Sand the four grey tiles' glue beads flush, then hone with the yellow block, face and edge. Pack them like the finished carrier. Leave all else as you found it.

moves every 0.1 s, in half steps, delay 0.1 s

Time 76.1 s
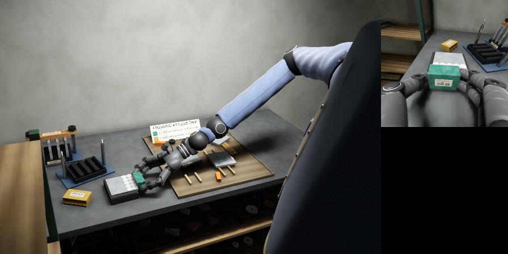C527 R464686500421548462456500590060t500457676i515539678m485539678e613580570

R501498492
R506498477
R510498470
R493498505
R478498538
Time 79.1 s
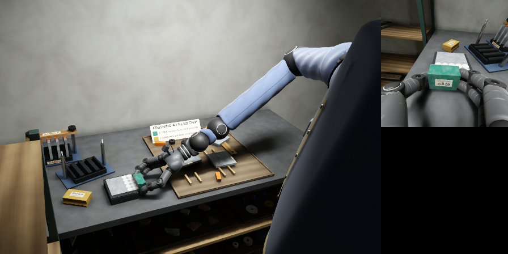C527 R464686500421548462456500590060t500457676i515539678m485539678e613581570

R514498459e498500500
R502496486
R480496529
R493498505
R514498459
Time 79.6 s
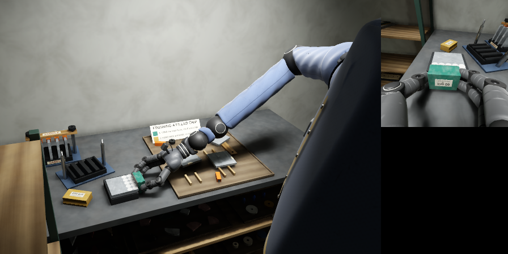C527 R463686502421548462456500590060t500457676i515539678m485539678e613580570

R501498484
R480496527e490496502
R491496505e492496501
R512498460e502508498
R501498484e500506498
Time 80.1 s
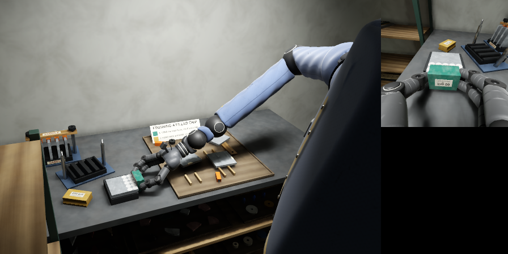C527 R464686500421548462456500590060t500457676i515539678m485539677e613581570

R482496527e492496501
R493496505e496498501
R514500459e502508498
R502498486e500506498
R480496527e496500501
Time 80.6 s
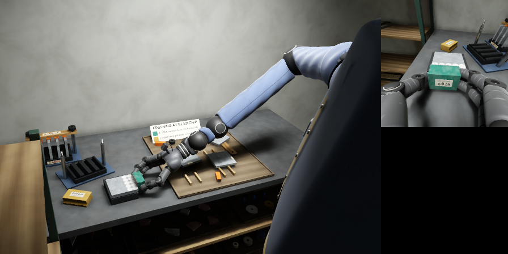C527 R465687498421548462456500590060t500457676i515539678m485539677e613581570

R491496505e496500501
R514498457e500508498
R511498466e502508498
R494498501e496504499
R488498514e494498501
